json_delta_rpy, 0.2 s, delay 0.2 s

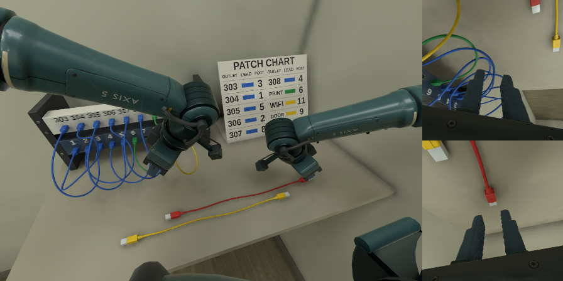R 356 -392 55, 0 -64 -77, 100 1 0, 23. L 421 15 136, 30 45 -84, -83 56 0, 23. Base. Head -17 39. Camera 111 -25 445, 74 -23 -63, -30 -95 0

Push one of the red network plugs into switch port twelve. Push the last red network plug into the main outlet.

{"left": {"position": {"x": -14.0, "y": -7.7, "z": -19.3}, "rotation": {"roll": -0.2, "pitch": 0.0, "yaw": 7.8}}}
